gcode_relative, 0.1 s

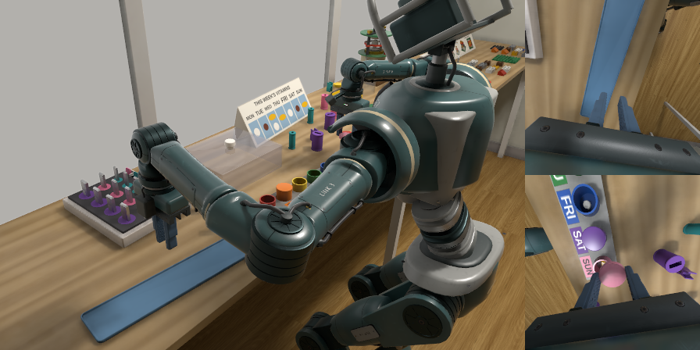R 355 -229 108, 1 -1 -100, 100 -1 1, 44. L 299 520 152, 1 0 -100, -100 2 -1, 21. Base. Camera -292 900 685, 58 -65 -50, -74 -67 0

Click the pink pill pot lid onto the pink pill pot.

T1 G91 G1 X-5.9 Y-2.8 Z-3.2 A0.0 B0.0 C0.0 S33.8
